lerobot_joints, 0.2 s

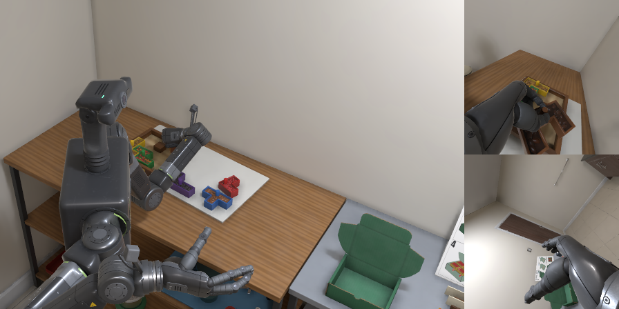R joints 97 130 -51 131 106 -36 115, 268 -432 636, 78 60 16, 62 -76 -20, 96, tips 15 -12 123, 21 106 124, 4 106 125, -13 107 122, -28 104 102. L joints 17 13 41 96 -61 -101 131, 227 662 138, 6 76 -64, 100 -6 3, 3, tips 16 -34 124, 16 -60 126, 7 -45 63, -10 -43 56, -22 -42 50. Torso joints 379. Base. Camera 106 -1195 1474, 16 78 -61, 99 -14 7
{"right_j1.pos": 97.2, "right_j2.pos": 130.0, "right_j3.pos": -51.0, "right_j4.pos": 130.8, "right_j5.pos": 106.4, "right_j6.pos": -35.8, "right_j7.pos": 115.2, "right_grip.pos": 100, "right_thumb_x.pos": 14.9, "right_thumb_y.pos": -12.0, "right_thumb_z.pos": 123.1, "right_index_x.pos": 21.1, "right_index_y.pos": 105.6, "right_index_z.pos": 124.2, "right_middle_x.pos": 3.9, "right_middle_y.pos": 106.3, "right_middle_z.pos": 125.3, "right_ring_x.pos": -12.5, "right_ring_y.pos": 106.7, "right_ring_z.pos": 121.6, "right_little_x.pos": -28.2, "right_little_y.pos": 104.4, "right_little_z.pos": 102.2, "left_j1.pos": 16.7, "left_j2.pos": 12.5, "left_j3.pos": 40.9, "left_j4.pos": 95.6, "left_j5.pos": -61.4, "left_j6.pos": -101.5, "left_j7.pos": 130.8, "left_grip.pos": 3, "left_thumb_x.pos": 15.7, "left_thumb_y.pos": -34.1, "left_thumb_z.pos": 124.4, "left_index_x.pos": 16.4, "left_index_y.pos": -59.6, "left_index_z.pos": 126.0, "left_middle_x.pos": 6.8, "left_middle_y.pos": -44.8, "left_middle_z.pos": 63.0, "left_ring_x.pos": -9.9, "left_ring_y.pos": -43.3, "left_ring_z.pos": 55.6, "left_little_x.pos": -22.1, "left_little_y.pos": -41.6, "left_little_z.pos": 50.5, "t1.pos": 378.6, "forward.pos": 0.0, "left.pos": 0.0, "turn_left.pos": 0.0}

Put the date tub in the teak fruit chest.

{"right_j1.pos": 97.2, "right_j2.pos": 130.0, "right_j3.pos": -50.9, "right_j4.pos": 130.7, "right_j5.pos": 106.4, "right_j6.pos": -35.8, "right_j7.pos": 115.2, "right_grip.pos": 100, "right_thumb_x.pos": 14.9, "right_thumb_y.pos": -12.0, "right_thumb_z.pos": 123.1, "right_index_x.pos": 21.1, "right_index_y.pos": 105.6, "right_index_z.pos": 124.3, "right_middle_x.pos": 3.9, "right_middle_y.pos": 106.3, "right_middle_z.pos": 125.3, "right_ring_x.pos": -12.6, "right_ring_y.pos": 106.7, "right_ring_z.pos": 121.6, "right_little_x.pos": -28.2, "right_little_y.pos": 104.3, "right_little_z.pos": 102.2, "left_j1.pos": 22.1, "left_j2.pos": 13.0, "left_j3.pos": 45.6, "left_j4.pos": 89.8, "left_j5.pos": -67.9, "left_j6.pos": -103.6, "left_j7.pos": 134.7, "left_grip.pos": 1, "left_thumb_x.pos": 18.5, "left_thumb_y.pos": -45.7, "left_thumb_z.pos": 121.1, "left_index_x.pos": 17.9, "left_index_y.pos": -48.1, "left_index_z.pos": 122.3, "left_middle_x.pos": 6.8, "left_middle_y.pos": -44.8, "left_middle_z.pos": 62.9, "left_ring_x.pos": -10.0, "left_ring_y.pos": -43.5, "left_ring_z.pos": 55.5, "left_little_x.pos": -21.8, "left_little_y.pos": -41.6, "left_little_z.pos": 50.4, "t1.pos": 378.2, "forward.pos": 0.0, "left.pos": 0.0, "turn_left.pos": 0.0}
